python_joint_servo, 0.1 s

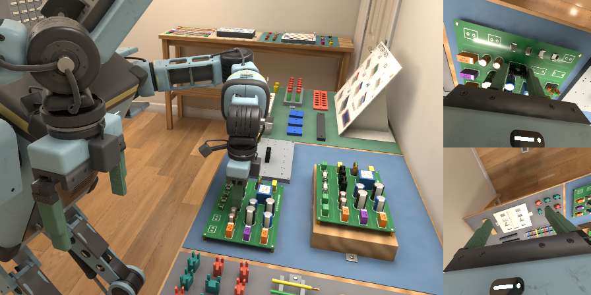R joints 19 134 35 117 137 -84 43, 380 -282 1118, 0 0 -100, 0 100 0, 110. L joints 128 31 -99 108 95 -84 82, 472 112 895, -1 0 -100, -11 99 0, 39. Torso joints 367. Base. Camera 664 -590 1423, -29 83 -47, 94 33 2
right.servo_j([0.337, 2.347, 0.604, 2.046, 2.386, -1.474, 0.752])
right.gripper.move(0.110)
left.servo_j([2.233, 0.548, -1.723, 1.882, 1.665, -1.462, 1.433])
left.gripper.move(0.039)
torso.move(0.367)
base.move(0.000, 0.000, 0.000)

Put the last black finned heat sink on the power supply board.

left.servo_j([2.262, 0.554, -1.695, 1.881, 1.701, -1.497, 1.427])
